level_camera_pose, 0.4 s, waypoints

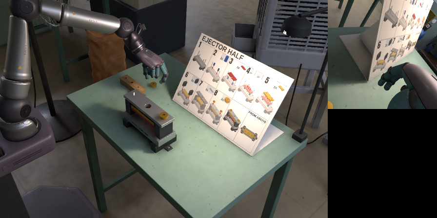R -37 815 1177, 2 100 -2, 92 -2 -40, 50, tips 15 14 125, 24 79 125, 6 79 125, -10 41 66, -21 39 59. Base. Camera 918, 0 64 77, 100 0 0
R491704544502600498592498460050t500500500i500500500m500500500r500500500l500500500 B500500500

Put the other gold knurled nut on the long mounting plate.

R488716564502600500600498507050
